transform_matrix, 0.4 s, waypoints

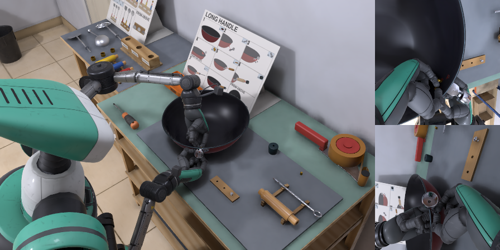R 500 129 81, 43 90 8, 76 -32 -57, 0, tips 17 36 106, 19 55 108, 6 44 68, -10 41 60, -22 41 55. L 500 130 83, -51 -77 -38, -45 -13 88, 0, tips 18 -36 106, 19 -54 108, 6 -45 63, -10 -42 57, -22 -42 51. Base. Camera 298 -659 952, 17 71 -68, 95 -30 -8
right matrix: 0.481 0.761 0.435 0.500 -0.309 -0.317 0.897 0.129 0.821 -0.566 0.083 0.081; gripper: 0.000; thumb: 0.017 0.036 0.106; index: 0.019 0.055 0.108; middle: 0.006 0.044 0.068; ring: -0.010 0.041 0.060; little: -0.022 0.041 0.055
left matrix: 0.730 -0.450 -0.514 0.500 -0.624 -0.130 -0.771 0.130 0.280 0.883 -0.376 0.083; gripper: 0.000; thumb: 0.018 -0.036 0.106; index: 0.019 -0.054 0.108; middle: 0.006 -0.045 0.063; ring: -0.010 -0.042 0.057; little: -0.022 -0.042 0.051
base: 0.000 0.000 0.000

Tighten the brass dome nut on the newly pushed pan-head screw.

right matrix: 0.481 0.761 0.435 0.500 -0.309 -0.317 0.897 0.129 0.820 -0.566 0.082 0.081; thumb: 0.018 0.038 0.104; index: 0.019 0.052 0.107; middle: 0.006 0.044 0.069; little: -0.021 0.041 0.055
left matrix: 0.733 -0.446 -0.513 0.500 -0.622 -0.135 -0.771 0.131 0.275 0.885 -0.376 0.083; thumb: 0.018 -0.038 0.106; index: 0.019 -0.053 0.107; middle: 0.006 -0.045 0.064; ring: -0.010 -0.043 0.056; little: -0.021 -0.042 0.051
